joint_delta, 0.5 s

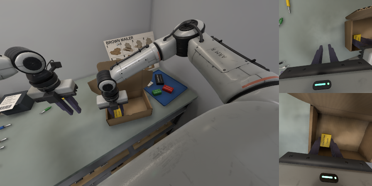R joints 98 22 -114 102 89 -68 94, 437 -78 33, 6 -2 -100, -25 -97 0, 39. L joints 103 23 -107 86 103 -79 45, 499 98 124, 0 0 -100, -27 -96 0, 24. Torso joints 399. Base. Head -31 48. Camera 137 -40 517, 57 -34 -74, -52 -86 0

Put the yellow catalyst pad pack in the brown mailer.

R484495491494479510508515
